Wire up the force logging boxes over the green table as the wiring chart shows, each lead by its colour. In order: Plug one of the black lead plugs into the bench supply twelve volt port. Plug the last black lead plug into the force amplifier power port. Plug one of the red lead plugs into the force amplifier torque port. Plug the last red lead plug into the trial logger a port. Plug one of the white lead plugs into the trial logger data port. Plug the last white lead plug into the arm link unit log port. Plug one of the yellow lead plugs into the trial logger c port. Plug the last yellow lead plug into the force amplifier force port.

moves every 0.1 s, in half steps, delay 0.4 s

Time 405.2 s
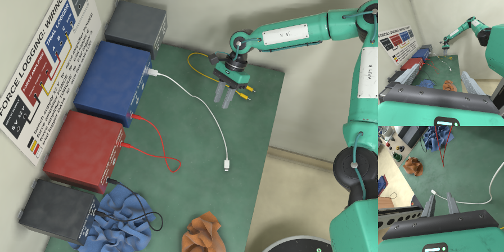C565 R526816412471577443434527570029e625732430 L500731243510523597593533483110e541793160

R497608449503436499500
R482606469501442498500
R485568485501464498500
R498524495500486500500
hold
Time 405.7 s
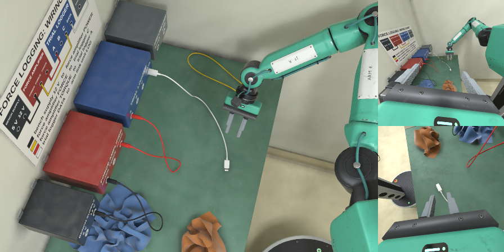C565 R536833392480580444406499533029e623736431 L500731243510523597593533483110e541793160

hold
hold
hold
R498518478500502500500
R498538458502504501500
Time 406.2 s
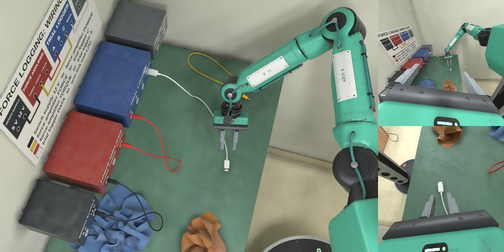C565 R533848389497581441400500505029e606744434 L500731243510523597593533483110e541793160

R499548450502506501500
R499546456500506500500
R501542472
R501534487
R502520496
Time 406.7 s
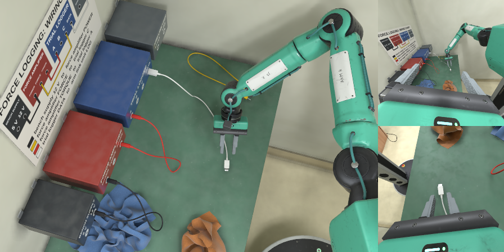C565 R533852385496581441400500506029e603746434 L500731243510523597593533483110e541793160

hold
hold
hold
R503502499
R500500500
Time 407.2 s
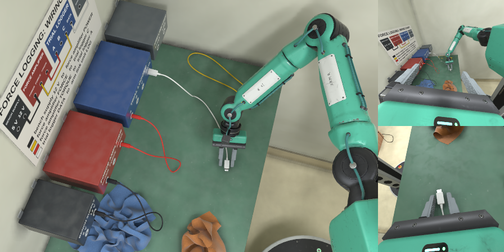C565 R532862379495581441400500509029e596750434 L500731243510523597593533483110e541793160

hold
R500502500502500501470
hold
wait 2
R501496498
R502462501501506503500
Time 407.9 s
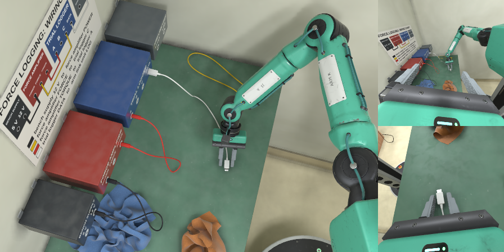C565 R532862379495581441400501509029e595750434 L500731243510523597593533483110e541793160

R505420504499514502500
R508390518500528500500e594454497
R507382531500542500500e608450490
R502386553498550499500e606448483
R498400564498548499500
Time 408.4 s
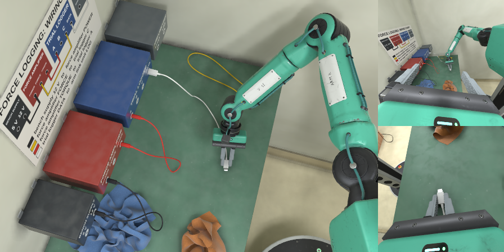C565 R532859379494581442401500511016e598749434 L500732243510523597593533483110e541793160

R494438545497530501500
R498476516499512502500
R499496502
R501498498
hold
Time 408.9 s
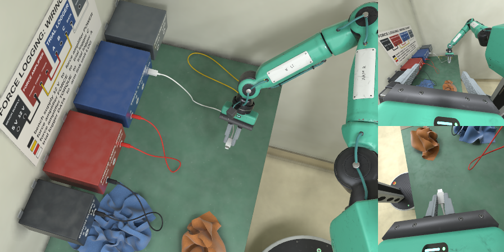C565 R532832389474581448410500545016e623735431 L500731243510523597593533483110e541793160

hold
hold
R496466542500522500500
R487436583500544500500
R483426610500554500500
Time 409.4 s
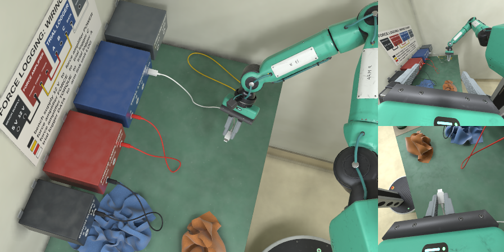C565 R532829392471581449413500549016e626734430 L500731243510523597593533483110e541793160

R480438613500554500500
R471448618500556500500
R466456620499558502500
R463462621499558502500e487482499
R461466622502556501500e472480504
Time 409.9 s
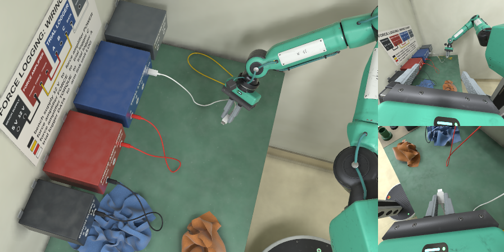C565 R529817409457581460431500573016e634728426 L500731243510523597593533483110e541793160

R454472622502556501500
R449480620502558501500
R440490614500558500500
R434496609500556500500
R428504596502546501500
